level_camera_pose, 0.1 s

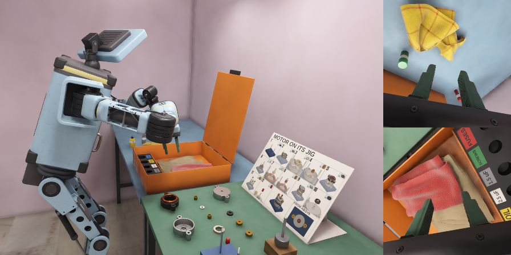R -72 478 1228, 23 97 1, -97 23 0, 48. L -184 459 1656, 27 95 18, 58 -31 76, 39. Base. Camera 642, 1 28 96, 100 -5 0
R482620557523597501403523500048 L454615664527595518558469576039 B500500500

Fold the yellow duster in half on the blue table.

R482616557518598498403518514052
